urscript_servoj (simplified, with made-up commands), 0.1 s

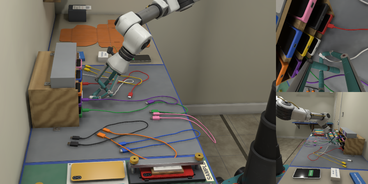R joints 43 44 -51 80 -150 65 56, 691 -340 890, 51 -22 -83, -76 33 -56, 37, tips 0 53 155, 10 1 198, -10 3 199. Torso joints 519. Base. Camera 1139 751 1596, -44 -74 -50, -87 48 5
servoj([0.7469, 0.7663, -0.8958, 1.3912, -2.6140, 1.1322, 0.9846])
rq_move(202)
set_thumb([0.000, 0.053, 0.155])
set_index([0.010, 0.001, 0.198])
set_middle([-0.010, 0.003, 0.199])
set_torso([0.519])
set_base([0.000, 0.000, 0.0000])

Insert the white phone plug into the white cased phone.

servoj([0.7470, 0.7821, -0.8919, 1.3541, -2.5650, 1.0752, 0.9109])
rq_move(224)
set_thumb([0.000, 0.053, 0.154])
set_index([-0.005, 0.000, 0.193])
set_middle([0.004, 0.001, 0.194])
set_base([0.000, 0.000, -0.0002])
